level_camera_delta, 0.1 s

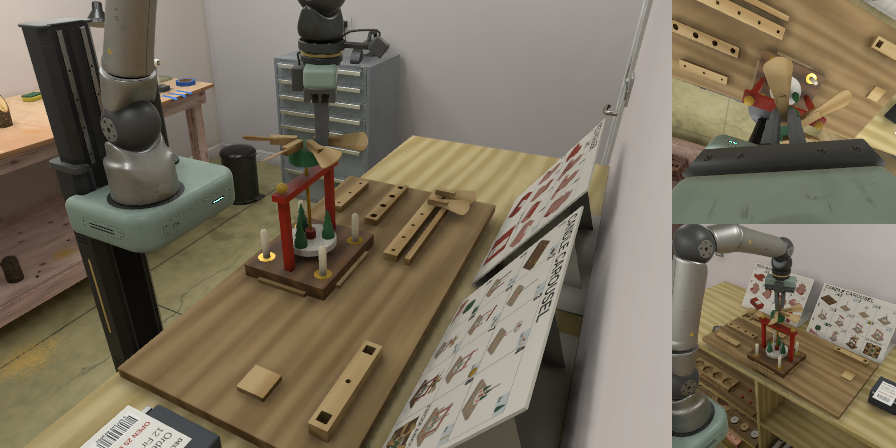R -26 267 785, -2 100 4, -3 4 -100, 10. Base. Camera 1381, -1 48 88, 100 1 0

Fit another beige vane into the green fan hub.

R500507502499500503490 B500500500
